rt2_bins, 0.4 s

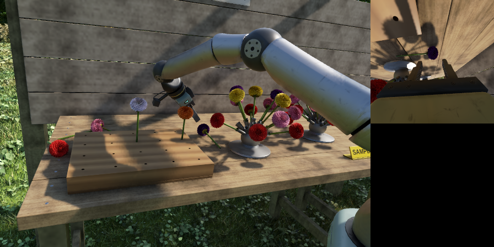R 656 -283 88, -26 -60 -76, 82 -55 16, 51. Base. Camera 205 537 349, 49 -82 -30, -84 -53 8

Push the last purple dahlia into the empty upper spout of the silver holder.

0 127 124 124 128 128 128 137 128 128 128
